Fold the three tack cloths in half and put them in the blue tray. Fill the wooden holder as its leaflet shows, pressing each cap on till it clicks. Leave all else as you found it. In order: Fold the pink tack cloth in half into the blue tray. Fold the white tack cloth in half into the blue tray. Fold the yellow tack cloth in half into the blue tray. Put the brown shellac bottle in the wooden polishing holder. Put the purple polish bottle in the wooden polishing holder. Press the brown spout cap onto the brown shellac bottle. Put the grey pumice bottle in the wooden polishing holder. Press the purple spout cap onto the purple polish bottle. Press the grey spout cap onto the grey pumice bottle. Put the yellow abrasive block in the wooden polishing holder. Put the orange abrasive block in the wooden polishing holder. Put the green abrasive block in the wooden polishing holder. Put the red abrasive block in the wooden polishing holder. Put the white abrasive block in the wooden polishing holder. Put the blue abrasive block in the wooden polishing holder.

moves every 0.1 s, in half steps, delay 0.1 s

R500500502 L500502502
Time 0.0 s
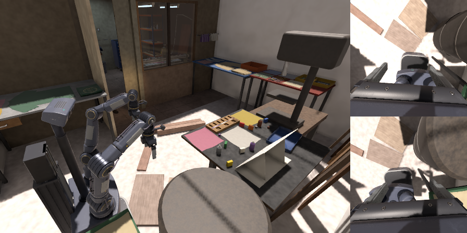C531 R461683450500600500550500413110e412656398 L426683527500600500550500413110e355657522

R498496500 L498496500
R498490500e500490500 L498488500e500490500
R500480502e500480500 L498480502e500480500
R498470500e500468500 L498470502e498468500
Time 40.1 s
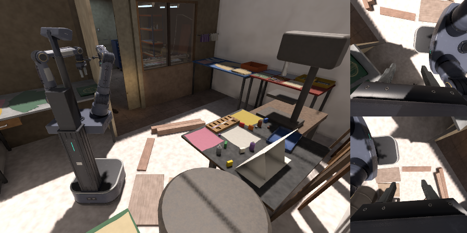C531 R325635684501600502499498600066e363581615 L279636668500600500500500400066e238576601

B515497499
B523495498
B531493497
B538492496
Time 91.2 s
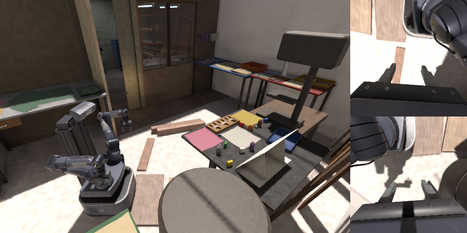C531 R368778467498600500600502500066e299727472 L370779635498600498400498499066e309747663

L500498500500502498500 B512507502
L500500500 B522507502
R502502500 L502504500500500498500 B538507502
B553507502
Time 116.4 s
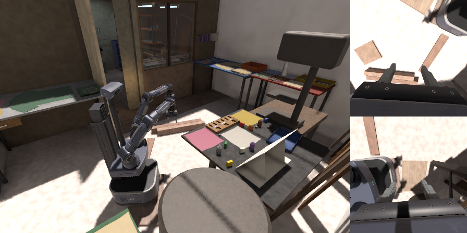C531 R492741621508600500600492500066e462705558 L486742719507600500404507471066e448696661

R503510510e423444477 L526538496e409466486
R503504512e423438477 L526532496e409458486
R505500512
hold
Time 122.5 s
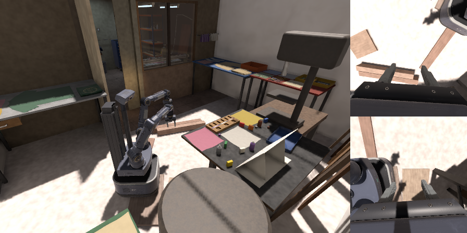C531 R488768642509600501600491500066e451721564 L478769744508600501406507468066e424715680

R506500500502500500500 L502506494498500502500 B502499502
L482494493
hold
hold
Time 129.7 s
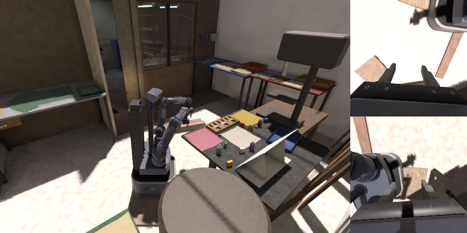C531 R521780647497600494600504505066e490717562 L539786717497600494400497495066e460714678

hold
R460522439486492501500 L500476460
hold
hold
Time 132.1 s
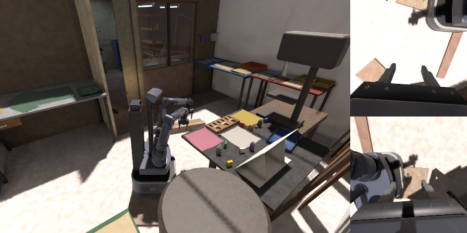C531 R520781647496600493600504505066e477713568 L539787716496600494400496496066e460714677

B502500500
R462522434488500507500 B512500500
B528500499
R468524440 B540499499
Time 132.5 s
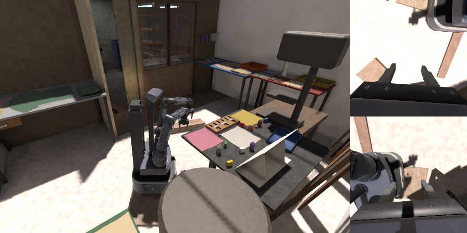C531 R523780647497600494600503505066e481713568 L542786715497600494400497496066e464714678

L508488470 B543499497
R469528446 L506486468 B533498495
R469528444 L508484466
R483526443 L529486458e609520489
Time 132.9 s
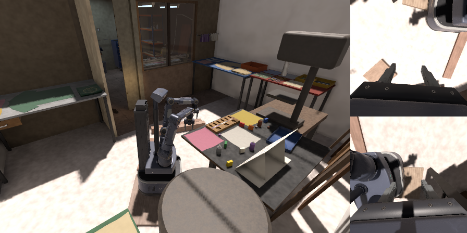C531 R535781649498600492600502503066e496714570 L556786718499600493400499498066e482714679

R500528434 L542494442502502506500
R479522451 L523490451
R474524460
R470524464 L506492464
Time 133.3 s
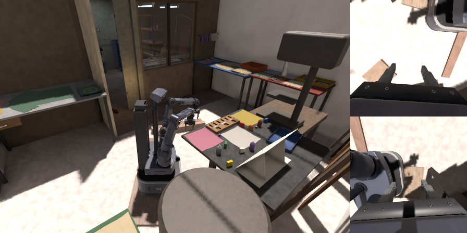C531 R537781646496600492600505502066e494714569 L558787715496600494400495498066e484714676

R470524460 L504488466
L504486464500500498500
hold
hold
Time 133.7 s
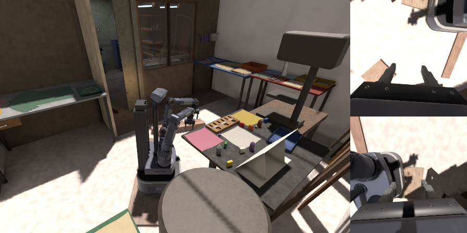C531 R537781647496600493600504503066e494714570 L557787716496600493400496498066e482714677

R467524448 L506486464500500500500 B500500500
B502503500
L510486461 B506509501
B512518504
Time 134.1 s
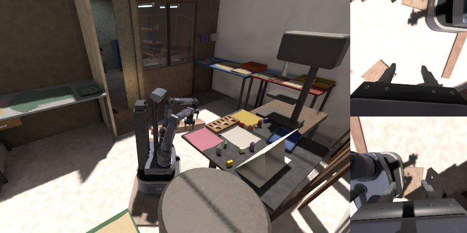C531 R536780647497600493600503502066e496714570 L557787716497600493400497498066e484714677

R483530455 B516528502
R491530451 L523492459 B521539499
R487528455 B527546498
R485526457 B533550498
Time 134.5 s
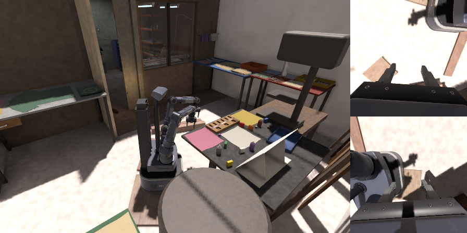C531 R545781662497600492600504503066e505715584 L564787731496600493400496498066e495714690

L519488457500498500500 B537553498
B540556498
R477526456 B541558498
R477524456492498507500 L515488457 B541558499
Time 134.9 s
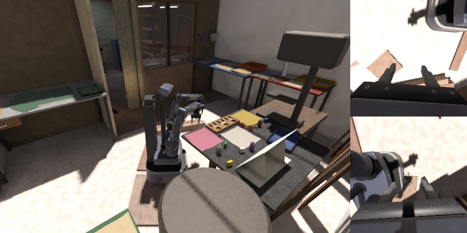C531 R559781682496600492600504503066e517715601 L579788751496600493400496498066e507714707

B541559499
L515488455500496500500 B540557499
R473524452 B539555499
B538551499
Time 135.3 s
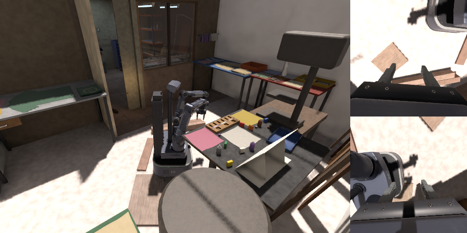C531 R577782705495600493600505503066e533715626 L597788773495600494400495497066e523714732

R459514475 B533547501
R463514482 L491488487498502496500 B528542501
R482518501490500503500 L497502510496504500500 B517529502
R518518567490500501500 L500542572492502505500 B506514495
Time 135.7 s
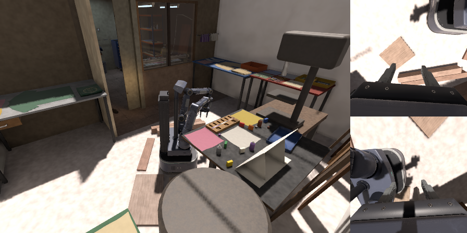C531 R586783718494599492600506503066e549715653 L611782787498600497400498498066e538714757

R528496562502500496500 L495534556496500504500 B511519499
R527486544506502494500 L498520534 B512516500
L499506514500498500500
R502496504 L500500504
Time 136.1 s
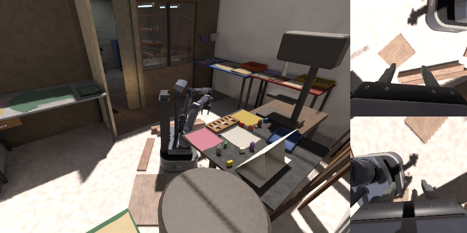C531 R594781733496600493600504502066e556720670 L614788801496600493400496498066e550717764

hold
hold
hold
hold
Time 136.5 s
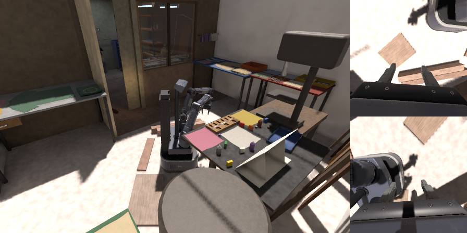C531 R594781734497600493600503502066e556720670 L614788802496600494400496498066e551717765

hold
hold
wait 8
R498492500e500494502 L498492500e502494500
R498484500e500486502 L498484500e502486500
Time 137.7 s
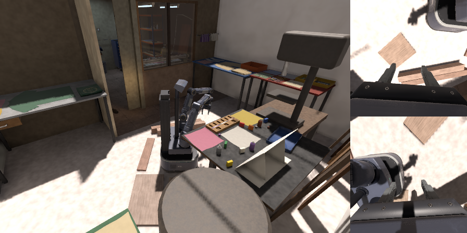C531 R594781734497600493600503502066e556720670 L614788802496600494400496498066e551717765

R498478498e502478502 L500476498e502478500
R500474498e502474500 L500472498e502474500
R500466498e502468500 L498466498e502468500
R498460498e500462502 L498460500e502462500
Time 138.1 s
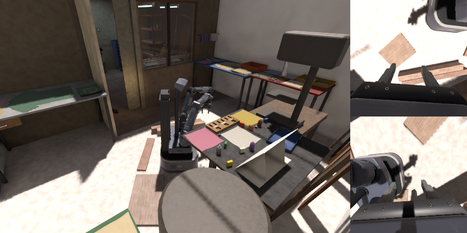C531 R594777734497600493600503502066e556716670 L614783802496600494400496498066e551713765

R498452498e500458502 L498450498e502458500
R498448500e500458502 L500446498e500458500
R498448500e502458502 L500448498e500458500
R498452498e502458502 L498452500e502458500
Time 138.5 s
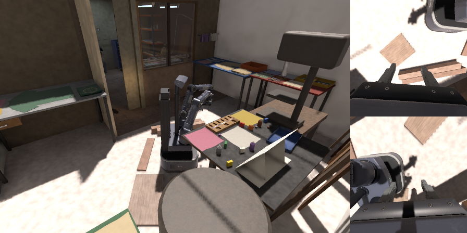C531 R594768734497600493600503502066e556708670 L614774802496600494400496498066e550704765

R500456498e502458500 L498456500e502458500
R500456498e502458502 L498456498e502458500
R498456500e500458502 L498456498e502458500
R498456500e500458502 L498456498e502458500
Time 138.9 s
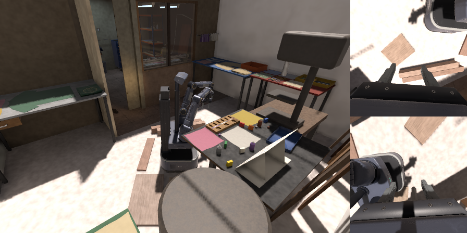C531 R594757734497600493600504502066e556697671 L614763802496600494400496498066e550693765

R498458498e502460500 L498458498e502460502
R500460498e502460500 L498458498e502460502
R498456498e500458500 L498454500e502458500
R498458498e500458502 L498456500e502458500
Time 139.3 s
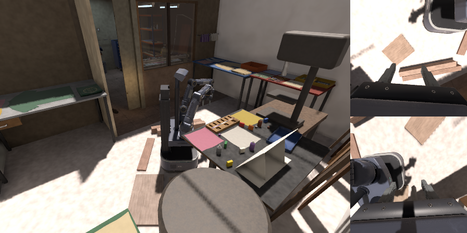C531 R594749734497600493600503502066e556690670 L614756802496600494400496498066e550686765

R498454498e500458502 L498454498e502458500
R498454498e502458502 L498454498e502458500
R498456498e502460502 L498456498e502460500
R498458498e502460502 L498458498e502460500
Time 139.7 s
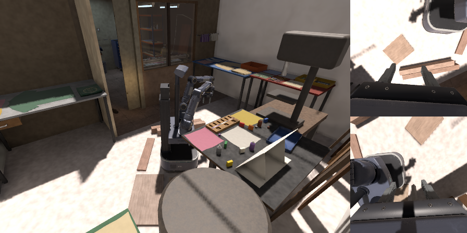C531 R594739734497600493600503502066e556679670 L614745802496600494400496498066e550675765

R498458498e502460502 L498458498e502460500
R498462500e502460502 L498462498e502460500
R500458498e502458502 L500456498e502458502
R498456498e502458502 L500454498e502458502
